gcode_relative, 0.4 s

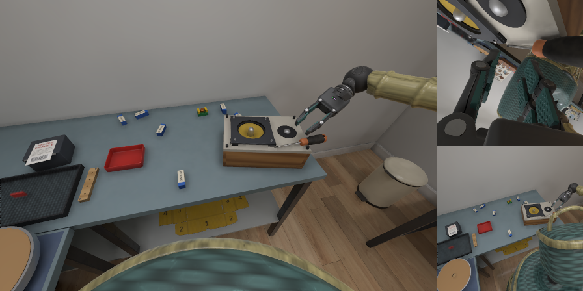R 630 -277 178, -45 72 -52, -73 -64 -25, 38. Base. Head 3 46. Camera 131 4 569, 69 4 -72, 6 -100 0

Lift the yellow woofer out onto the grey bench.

G91 G1 X8.2 Y39.9 Z2.9 A-8.8 B-10.1 C9.7 S37.6
